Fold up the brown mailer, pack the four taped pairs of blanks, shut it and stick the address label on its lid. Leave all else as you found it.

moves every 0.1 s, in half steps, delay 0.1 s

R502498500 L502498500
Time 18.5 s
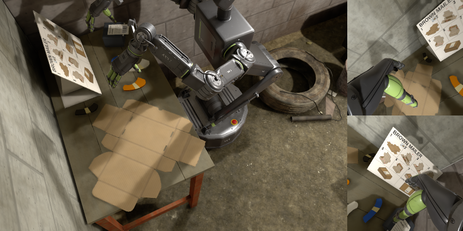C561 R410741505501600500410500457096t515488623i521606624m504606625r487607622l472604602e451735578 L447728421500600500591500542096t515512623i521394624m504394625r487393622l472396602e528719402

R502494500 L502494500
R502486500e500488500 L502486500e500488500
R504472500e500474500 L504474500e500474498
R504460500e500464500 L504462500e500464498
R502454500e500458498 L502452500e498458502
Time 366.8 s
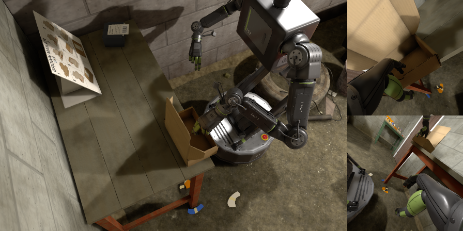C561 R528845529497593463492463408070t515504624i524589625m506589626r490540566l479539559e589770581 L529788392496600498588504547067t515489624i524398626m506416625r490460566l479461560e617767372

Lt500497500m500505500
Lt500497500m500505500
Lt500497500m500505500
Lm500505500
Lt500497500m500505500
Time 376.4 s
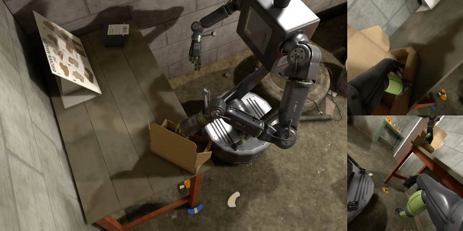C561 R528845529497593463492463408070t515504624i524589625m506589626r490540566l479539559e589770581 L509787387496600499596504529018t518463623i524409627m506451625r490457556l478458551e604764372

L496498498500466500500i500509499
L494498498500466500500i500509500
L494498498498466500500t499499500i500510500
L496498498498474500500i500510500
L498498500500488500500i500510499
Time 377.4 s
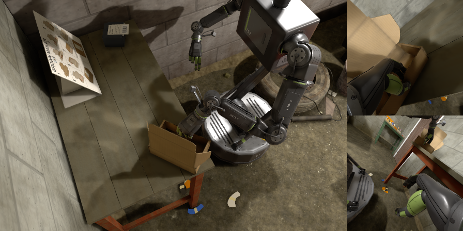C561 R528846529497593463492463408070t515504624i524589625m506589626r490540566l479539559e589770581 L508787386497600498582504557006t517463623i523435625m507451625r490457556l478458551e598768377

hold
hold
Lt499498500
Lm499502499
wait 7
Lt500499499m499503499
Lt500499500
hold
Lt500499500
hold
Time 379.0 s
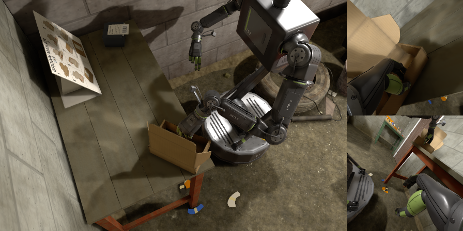C561 R528846529497593463492463408070t515504624i524589625m506589626r490540566l479539559e589770581 L508787386497600498582504557006t516464624i524435625m506452624r490457556l478458551e598768377

Lt500499500
Lt499500500
hold
hold
Lm500501499
Lt500499500
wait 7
Lm501500500
hold
Lt500499500
Lt499500500
hold
hold
hold
hold
Lm499501500
Lt500499500
hold
hold
hold
Lt500500499
hold
hold
hold
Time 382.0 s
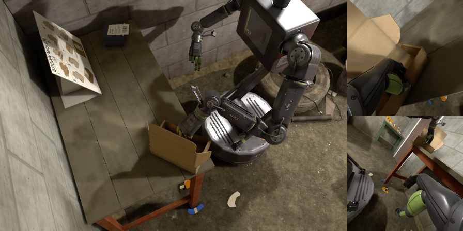C561 R528846529497593463492463408070t515504624i524589625m506589626r490540566l479539559e589770581 L508787386497600498582504557007t516465624i524435625m507451625r490457556l478458551e598768377

hold
L500500500500484500500t500499500
L500500502500468500500m500500499e476504516
L500498502500462500500t501498500
L502498502500462500500
L502498502500462500500t501497500
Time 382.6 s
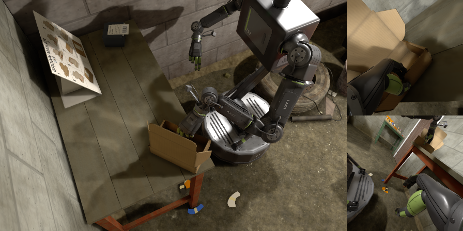C561 R528846529497593463492463408070t515504624i524589625m506589626r490540566l479539559e589770581 L508788386497600498567504574007t517465624i524435625m507451624r490457556l478458551e592769381

L502498500498464500500
L500498500498478500500
hold
Lm500503499
Lt498500501i500502501m499500501r500503510l501503509
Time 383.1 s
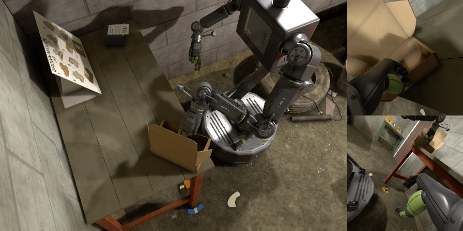C561 R528846529497593463492463408070t515504624i524589625m506589626r490540566l479539559e589770581 L508787387498600497550504586007t517464624i524435625m507450625r490457556l478458551e588770385

hold
Lt498500500i500503500m499499500
Li500505500l500500502
Li500505500
Li500505500
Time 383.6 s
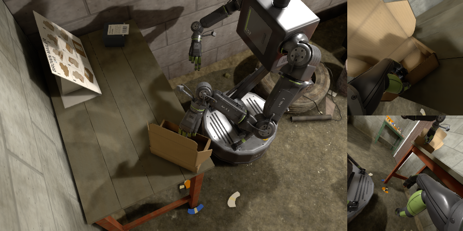C561 R528846529497593463492463408070t515504624i524589625m506589626r490540566l479539559e589770581 L508787387498600497551504586006t515465625i524439625m506449625r490460566l479461560e588770385

Li500506500
Li500505500
Li500506500
Lt500495499i500502499m500501499
Lt501490497i499503498m500504498r500500499l500499498
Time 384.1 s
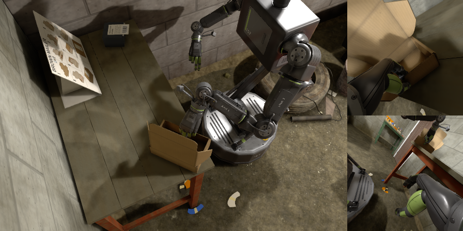C561 R528846529497593463492463408070t515504624i524589625m506589626r490540566l479539559e589770581 L508787387498600497551504586002t515465625i524447626m506448625r490460566l478461560e588770385

Lt501485495i498505497m500507497r500500497l501500497
Lt501485495l501499497
Lt501487496i499506498m499507497r500500497l501499497
Lr500500497
Ll500500498
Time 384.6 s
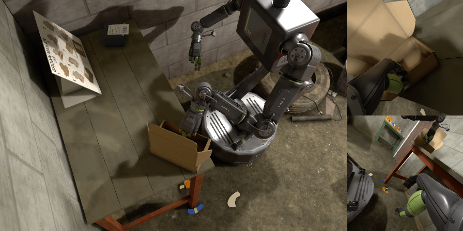C561 R528846529497593463492463408070t515504624i524589625m506589626r490540566l479539559e589770581 L508787387498600497551504586000t515462624i524448625m506449625r490460561l479460555e588770385

Lr500500497l500500498
hold
L494500500500506500500t501487495r500499497l500499498
L486500502500512500500
L480498502502516500500
L476498502502518500500r500499498l500499498
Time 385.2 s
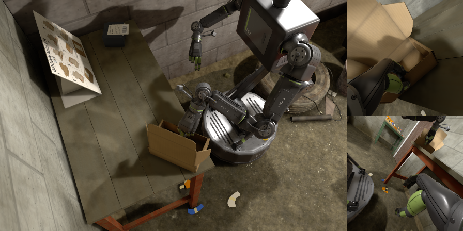C561 R528846529497593463492463408070t515504624i524589625m506589626r490540566l479539559e589770581 L505788387498600497557504582000t516462624i524447625m506450625r490459558l478459552e588769385

L472498502500522500500
L470500504500526500500
L466500504500528500500r500498499
L462498504500528500500
L460498504500528500500
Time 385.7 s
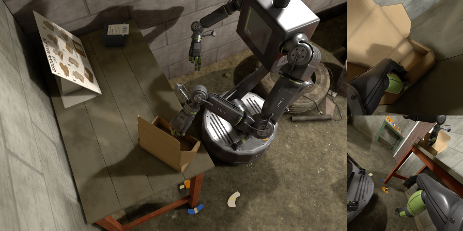C561 R528846529497593463492463408070t515504624i524589625m506589626r490540566l479539559e589770581 L496787388498600498575503566000t516462624i524447625m506450625r490457556l478458551e584767383

L460498504500528502500
L460500504502528502500
L462500504502528500500
L468500504500526500500
L472500504500524502500
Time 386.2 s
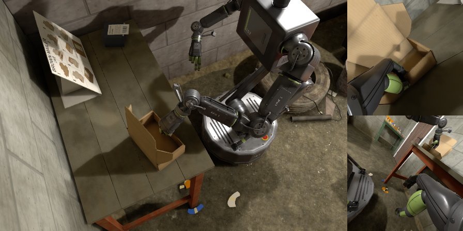C561 R528846529497593463492463408070t515504624i524589625m506589626r490540566l479539559e589770581 L485787390497600499590503544000t516462624i524447625m506450625r490457555l478458551e580763383

L476500502500520502500
L482498500500516500500t499487496i499505498
L490498500
hold
hold
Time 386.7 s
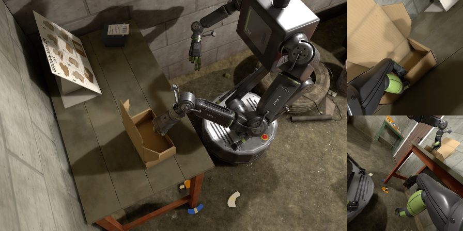C561 R528846529497593463492463408070t515504624i524589625m506589626r490540566l479539559e589770581 L481787390497600499594503534000t515462624i524447625m506450625r490457555l478458551e577761383

hold
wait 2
L504500498
hold
L504500498500502500500
hold
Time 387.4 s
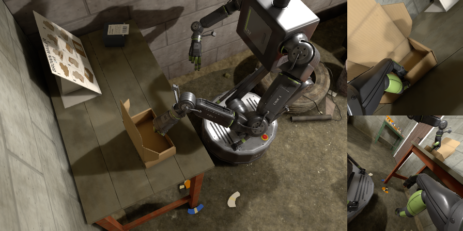C561 R528846529497593463492463408070t515504624i524589625m506589626r490540566l479539559e589770581 L481787390497600499594503533000t515462624i524447625m506450625r490457555l478458551e578761383

hold
L500500500500512500500
L500500500500522500500t499490496i499504498m500505497e508490484
L502500498500516500500t500497499i500501499m500502499
Lt500501500i500499500m500499500
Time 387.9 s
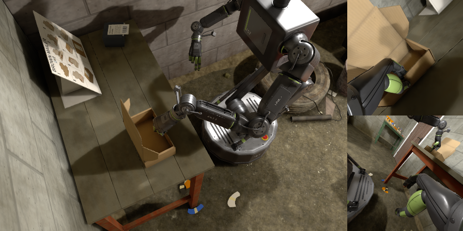C561 R528846529497593463492463408070t515504624i524589625m506589626r490540566l479539559e589770581 L481787390497600499597503523000t516463624i524446625m506451625r490457555l478458551e579760380

L502498500502502500500t500503500i500497500m500496500
Lt499505500i500496500m500494500
L500498498t499517499i500487500m500480500r500502504l500502504
Lt499516500i499484500m500483500l500501503
Lt500512500i500485500m500484500r500502507l501502506
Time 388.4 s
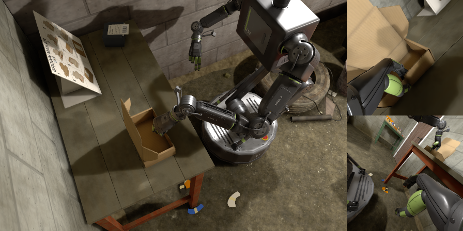C561 R528846529497593463492463408070t515504624i524589625m506589626r490540566l479539559e589770581 L481787390497600500597503523028t515477624i524434625m506434625r490458559l478460553e579760380

Lt500504500i500492500r500501504l501500503
Ll500500503
Lr500500502l500500502
hold
L502496500t500506500i500494500m500494500r500500502
L502480500t500511500i500489500m500488500r500500502l500500501
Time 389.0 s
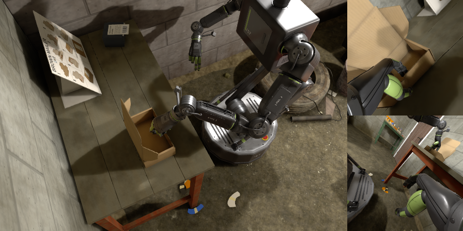C561 R528846529497593463492463408070t515504624i524589625m506589626r490540566l479539559e589770581 L481787390497600500597503523042t515482624i524425625m506425625r490459564l478460558e579760380

L502460498i500490500
L502452498
L506452500
L510452504r500501501l501501501
L514458506
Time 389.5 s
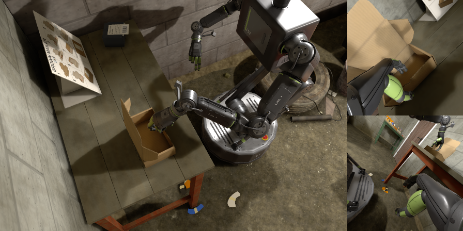C561 R528846529497593463492463408070t515504624i524589625m506589626r490540566l479539559e589770581 L482776391497600500597503523062t515491624i524415625m506414625r490459566l478461559e577756379

L512474504
hold
hold
hold
L546498488514498498500
L590500479530496496500
